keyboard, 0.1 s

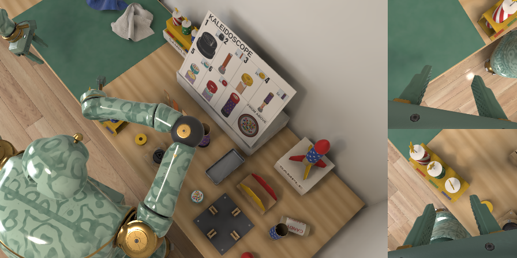R -308 1198 541, -7 93 35, 98 0 19, 52. L -579 1221 785, 39 92 -3, -8 0 -100, 60. Base. Camera 1416, 0 93 36, 100 1 0

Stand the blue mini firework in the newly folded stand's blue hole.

esc
